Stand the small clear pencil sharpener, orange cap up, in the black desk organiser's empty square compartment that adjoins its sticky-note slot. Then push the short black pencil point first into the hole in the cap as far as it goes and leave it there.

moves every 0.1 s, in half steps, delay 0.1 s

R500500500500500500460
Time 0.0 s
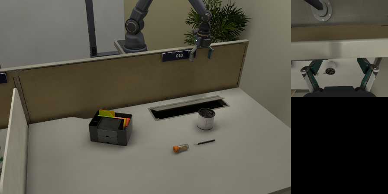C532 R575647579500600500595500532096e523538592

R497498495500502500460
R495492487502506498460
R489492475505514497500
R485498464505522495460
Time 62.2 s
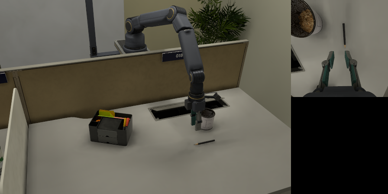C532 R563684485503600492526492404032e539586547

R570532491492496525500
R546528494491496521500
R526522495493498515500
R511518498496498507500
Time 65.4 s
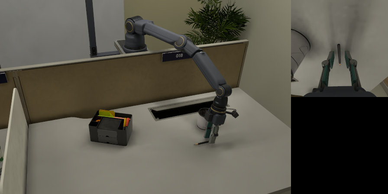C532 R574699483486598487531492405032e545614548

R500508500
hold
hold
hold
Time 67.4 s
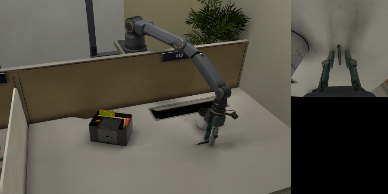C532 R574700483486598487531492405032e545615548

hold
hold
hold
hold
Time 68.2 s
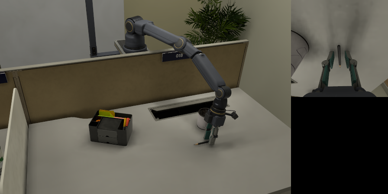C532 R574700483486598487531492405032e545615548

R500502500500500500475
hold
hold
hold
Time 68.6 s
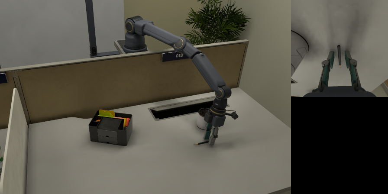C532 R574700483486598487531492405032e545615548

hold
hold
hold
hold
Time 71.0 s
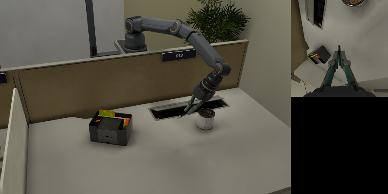C532 R547662487454588513568545441006e539595544

R456474507523474517500
R455474509523474517500
R453476508521476517500
R453478508521476515500
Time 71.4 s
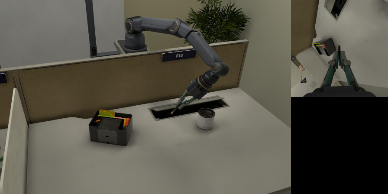C532 R537657489440578517570561464006e539593544

R452478506521474515500
R452478506521474517500
R451480508521474517500
R451482508521474517500
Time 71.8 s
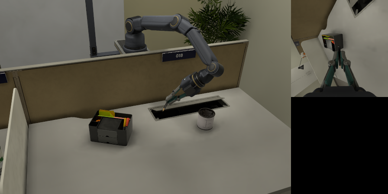C532 R526652490428568516567573489006e540588547

R452482506523476517500
R450482505523476517500
R449484507521474517500e512482519
R451484508521474517500
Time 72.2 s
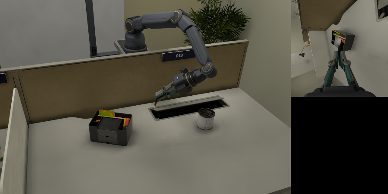C532 R515648492418556511557581514006e541584550

R452486506521476517500
R450486505521476515500
R450488505521474515500
R452490506521474517500
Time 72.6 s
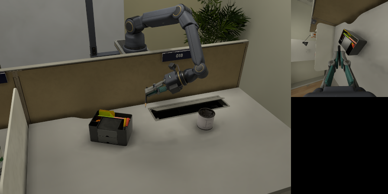C532 R504645493411545503543583537006e542580553

R454490506521474517500
R454492506521476515500
R454492506521476515500
R454494506521474517500
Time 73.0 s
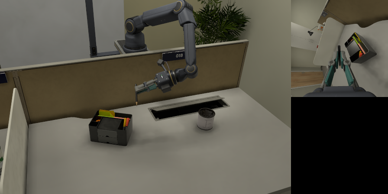C532 R493644495406534492523579557006e543576556

R454494506521474517500
R456496505521474515500
R456498505521476515500
R456500505521476517500
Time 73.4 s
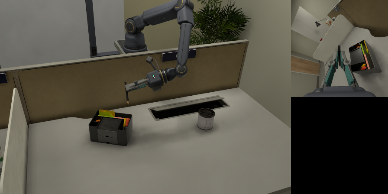C532 R483643496406525478502570572006e544574559

R458500505521474517500
R460500506521474515500
R460502504521476515500
R462506504521476515500
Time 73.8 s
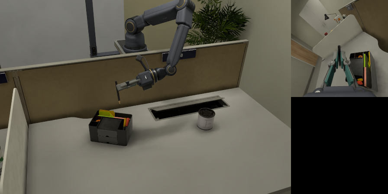C532 R474643497409519463479556580006e547575561

R464506504521474517500
R467506503521474517500
R469508503521474515500
R469510503521474515500
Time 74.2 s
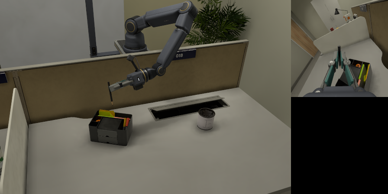C532 R466645497416515449457538582006e551582563

R471510504521476517500
R472512504521476517500
R473514502521474515500
R475516501521474515500
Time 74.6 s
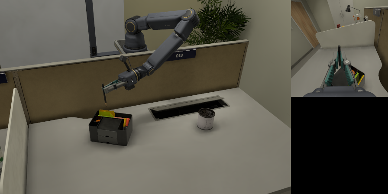C532 R459647498425514436438519576006e552590560

R479520502521476515500
R479524502519476514500
R477534501516480512500
R479548502509490506500
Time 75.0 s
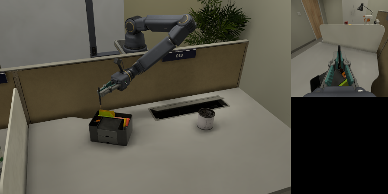C532 R454653499435517426425502566006e547595552

R483554502
R491544502
R498528502
R500512500
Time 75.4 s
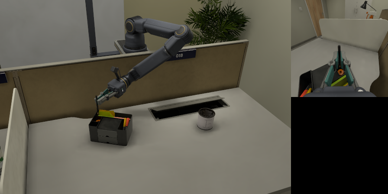C532 R452662499436517425424501565006e545604548

hold
hold
hold
hold
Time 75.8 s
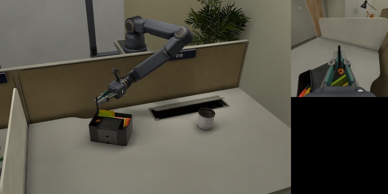C532 R452663499436517425424501565006e545604548

hold
hold
hold
hold
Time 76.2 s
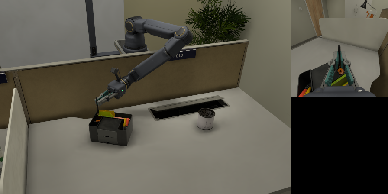C532 R452662499436517425424501565006e545604548

hold
hold
hold
hold
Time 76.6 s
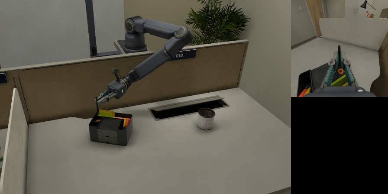C532 R452662499436517425424501565006e545604548

hold
hold
hold
hold
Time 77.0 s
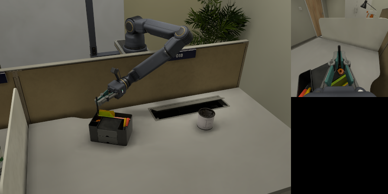C532 R452662499436517425424501565006e545604548

hold
hold
hold
hold
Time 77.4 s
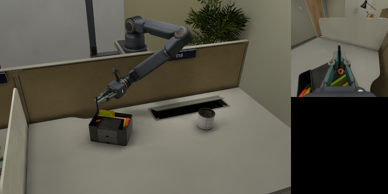C532 R452662499436517425424501565006e545604548

hold
hold
hold
hold
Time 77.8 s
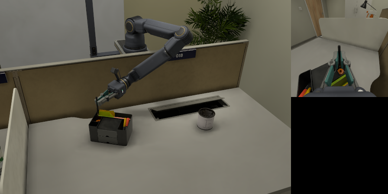C532 R452662499436517425424501565006e545604548

hold
hold
hold
hold
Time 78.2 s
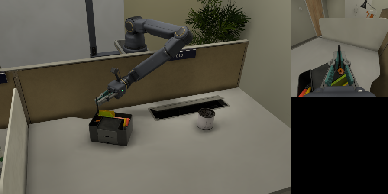C532 R452662499436517425424501565006e545604548

hold
hold
hold
hold
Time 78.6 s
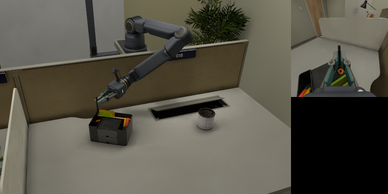C532 R452662499436517425424501565006e545604548

hold
hold
hold
hold
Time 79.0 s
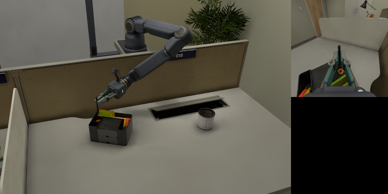C532 R452662499436517425424501565006e545604548

hold
R500502500
R500506500
R500508500
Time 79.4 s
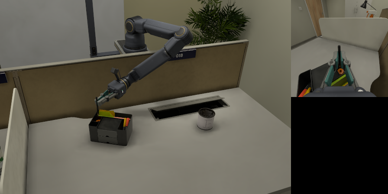C532 R452663499436517425424500565006e545604548

R500510500e502512502
R498510500e502514502
R498508500
R500508500
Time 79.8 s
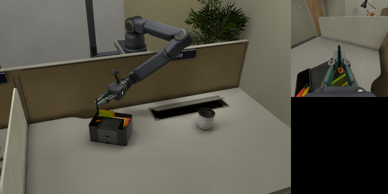C532 R452665499436517425424500565006e545607548

R500510500
R500510500
R500508500
R500510500
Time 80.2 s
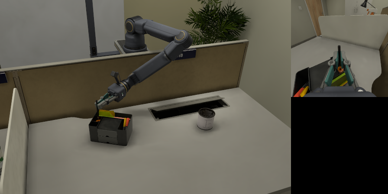C532 R452667499436517425424501565006e545609548

R500512500
R500510500
R500510500
R500512502
